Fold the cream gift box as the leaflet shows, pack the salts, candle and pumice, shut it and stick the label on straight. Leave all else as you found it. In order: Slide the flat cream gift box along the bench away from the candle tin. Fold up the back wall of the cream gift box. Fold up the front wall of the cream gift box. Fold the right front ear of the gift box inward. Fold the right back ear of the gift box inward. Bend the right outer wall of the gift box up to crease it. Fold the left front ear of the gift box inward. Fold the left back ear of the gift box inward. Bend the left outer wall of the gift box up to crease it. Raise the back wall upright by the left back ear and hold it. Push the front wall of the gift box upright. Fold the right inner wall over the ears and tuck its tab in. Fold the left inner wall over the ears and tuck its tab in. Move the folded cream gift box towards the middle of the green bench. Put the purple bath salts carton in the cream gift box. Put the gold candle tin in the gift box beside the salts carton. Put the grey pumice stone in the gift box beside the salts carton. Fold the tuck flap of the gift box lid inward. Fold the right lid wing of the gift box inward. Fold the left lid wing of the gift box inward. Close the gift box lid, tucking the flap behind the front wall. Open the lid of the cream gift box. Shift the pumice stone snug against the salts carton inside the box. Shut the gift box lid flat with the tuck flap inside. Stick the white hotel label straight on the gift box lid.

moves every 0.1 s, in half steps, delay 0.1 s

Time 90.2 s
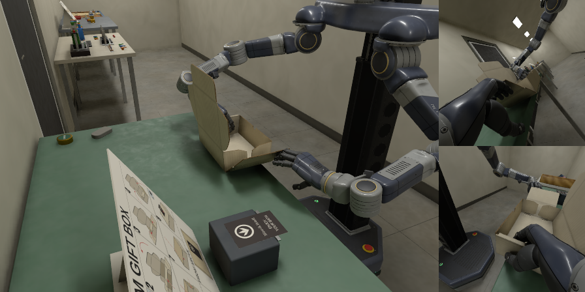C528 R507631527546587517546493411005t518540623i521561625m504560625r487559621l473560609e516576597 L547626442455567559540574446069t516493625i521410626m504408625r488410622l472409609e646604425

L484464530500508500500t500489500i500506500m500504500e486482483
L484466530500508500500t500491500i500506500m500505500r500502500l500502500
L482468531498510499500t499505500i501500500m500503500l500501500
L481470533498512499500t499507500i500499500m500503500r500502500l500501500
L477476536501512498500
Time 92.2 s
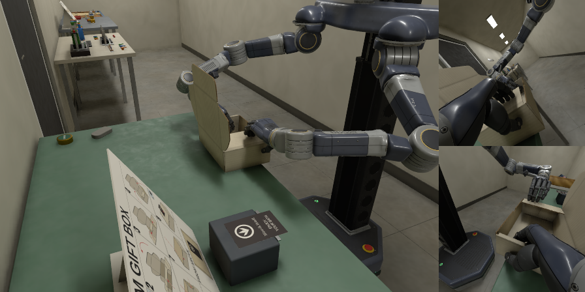C528 R507631527546587517546493411005t517540623i521561625m504560625r487559621l473560609e516576597 L530620473479582553531557424046t515484624i521422625m504422625r488422622l472420609e622597417

L494512508472500479500t500497500m500500501r500505500l500505500
L497514507472502479500t500493500i500504500m500501500
L496518505473502477500
L497522503477504474500
L497528497483504470500
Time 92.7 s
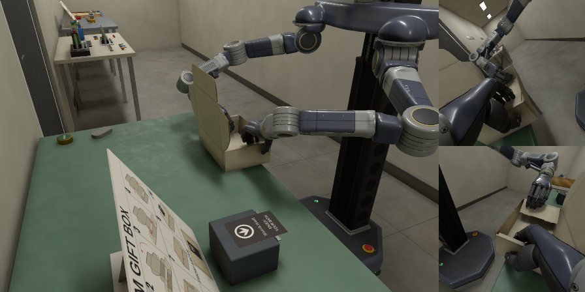C528 R507631527546587517546493411005t517540623i521561625m504560625r487559621l473560609e516576597 L530624474498595530539529412038t515478624i521426625m504423625r488426622l472425609e612582411

L497532492488504468500t500496499i500504499m500504500l500504500e448474509
L499524493495502478500t500496499e464484508
Li500504500l500504500
Lt500497500i500503500m500502500
Lt500496500i500504500m500503500r500502500l500502500
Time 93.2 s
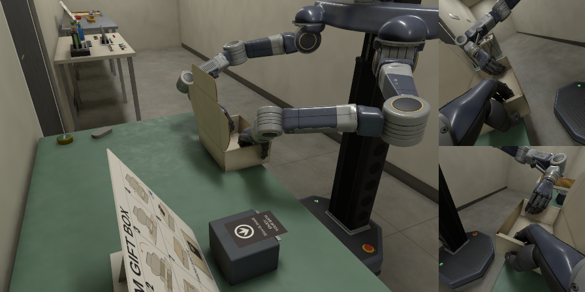C528 R507631527546587517546493411005t517540623i521561625m504560625r487559621l473560609e516576597 L530629473516596524540516410030t515473623i521429625m504427625r488426622l472429609e602576412

Lt501495499i500505499m500504499l500502500
R500500500500500500500 L500500500t501494499i500506499m500504499l500503500
Lt501493498i499506499m500504499r500502499l500503500
Lt500493498
Lt500493498i500505499m500503500l500502500
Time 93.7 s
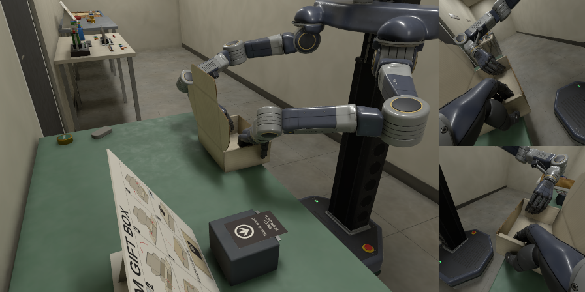C528 R506631526545588516546493412005t517540623i521561625m504560625r487559621l473560609e516576598 L530629472516596524541516410023t516470623i521433625m504430624r488429621l472432609e602576412

hold
Lt500493499i500505499l501502500
Lm500502500
R505504504502500495500 Lt500492498
R506512507505502489500 L505498502t500491498i500505499m500503500l500501500
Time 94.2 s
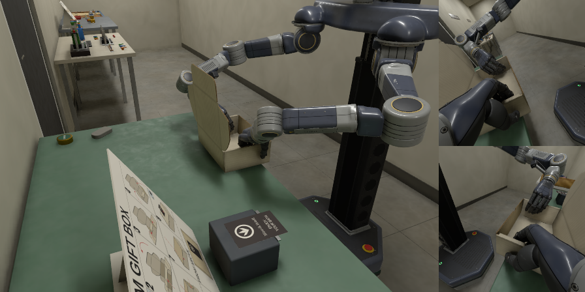C528 R506631527546587517546493412006t517540623i521561625m504560625r487559621l473560609e516576598 L530629472516596524541516410021t515469623i521434625m504432625r488429621l473434609e602576412

R509516510506504487500 L507498503
Li500506499m500503499
Lm500504499
Rt501509497 L502502501t501494499
Lt500496499i500505499m500503499
L502502501495500498500t500497499i500503499m500502499
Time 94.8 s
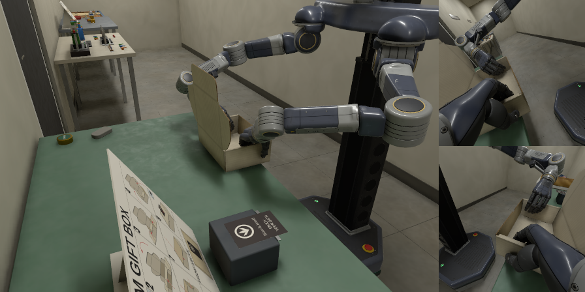C528 R507631527547586517546492411006t516539623i521560625m504559625r487559621l472560609e516576597 L531629473515596524541516410019t515468623i521434625m504433625r488429621l472433610e603576412

L502506501482504492500t500499500i500501500m500501500l500501500
L502510501473508488500t500501500i500499500m500499500r500499500l500499500
L502512501469508486500t500502500i500498500m500498500r500498500l500497500
L501512498472506490500r500501500e456460515
L502508496483504494500r500503500e474474510
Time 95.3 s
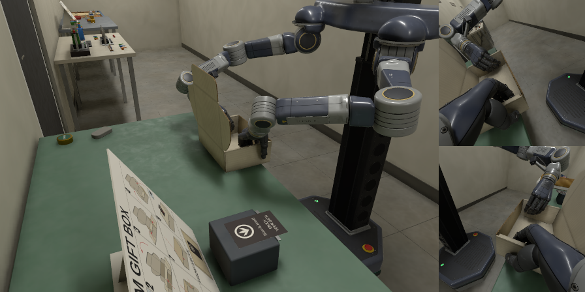C528 R507631527547586517546492411006t516539623i521560625m504559625r487559621l472560609e516576597 L531630473524597505537495407025t515469623i521430625m504429626r488428621l472432610e594567414

L502506496r500504500e489490504
Li500503500m500502500r500504500
Lt500499501i500501500m500501500r500499500l500506500
hold
Lt500498501i499500500l500506500
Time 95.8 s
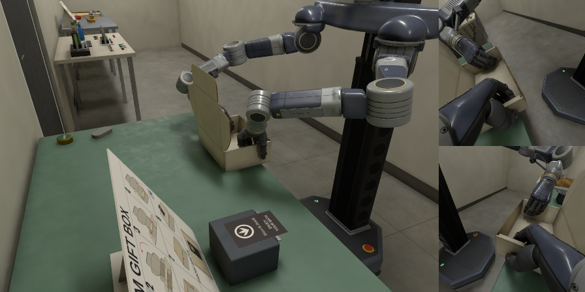C528 R507631527547586517546492411006t516539623i521560625m504559625r487559621l472560609e516576597 L531630473525597501535491407025t515470624i521429626m504428625r488429621l472434610e592565415

Lt500497500l501501499
Lt500496500i500501500r500499500
Lt500498500
Lt501489496i500508498m500504499r500501500l500499500
Lt503474488i499517495m500509497r500503500l500501500
Lt505462479i499524492m501513496r500505499l500502500
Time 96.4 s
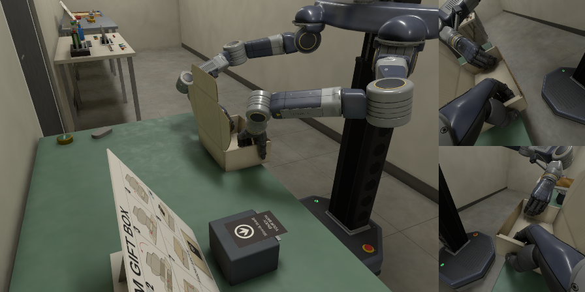C528 R507631527547586517546492411006t516539623i521560625m504559625r487559621l472560609e516576597 L531630472525597500535491407022t515466624i521430625m504428625r488428621l472433609e592565415

Lm501513496r500505499l500503500
L502504496501498498500t505465481r500505499
L501502498508496501500l500501500
L500498500513496506500t505468482i500520493r500503500l500499500
L500496504516496507500t505472485m500506499r500503500l500501500
